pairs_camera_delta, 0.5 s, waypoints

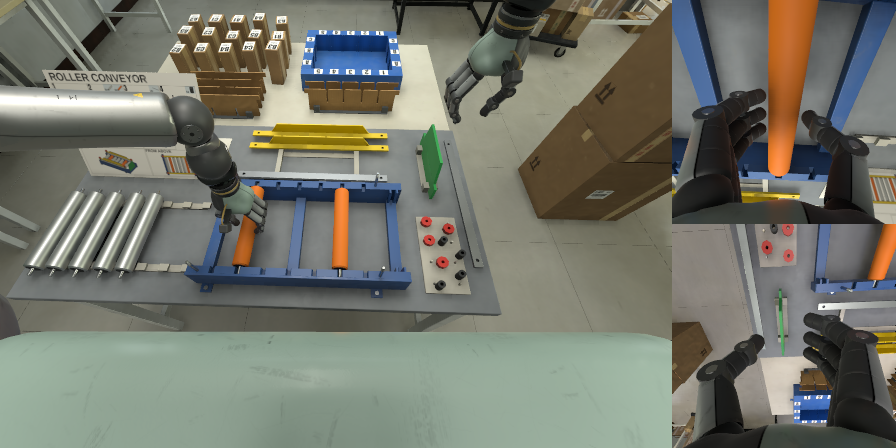R 283 -242 554, 0 49 87, -100 0 0, 45, tips 0 -32 145, 23 31 146, 0 31 146, -23 31 146. L -234 -6 691, 0 50 87, -100 -3 2, 41, tips 0 30 145, 23 -29 147, 0 -29 147, -23 -29 147. Base. Head 0 60. Camera 678, 0 -50 -87

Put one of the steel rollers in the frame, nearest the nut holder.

R: position x=+0 y=+0 z=+0 rotation rx=-0.2 ry=+0.1 rz=+0.0 grip=-1 thumb thumb_x=+0 thumb_y=+0 thumb_z=+0 index index_x=+0 index_y=+0 index_z=+0 middle middle_x=+0 middle_y=+0 middle_z=+0 ring ring_x=+0 ring_y=+0 ring_z=+0 | L: position x=-68 y=-21 z=-34 rotation rx=+0.6 ry=-5.9 rz=+3.3 grip=+7 thumb thumb_x=+0 thumb_y=+4 thumb_z=+0 index index_x=+0 index_y=-3 index_z=+0 middle middle_x=+0 middle_y=-3 middle_z=+0 ring ring_x=+0 ring_y=-3 ring_z=+0 | base forward=+0 left=-1 turn_left=+0.0 | head pan=+0.5 tilt=+0.0
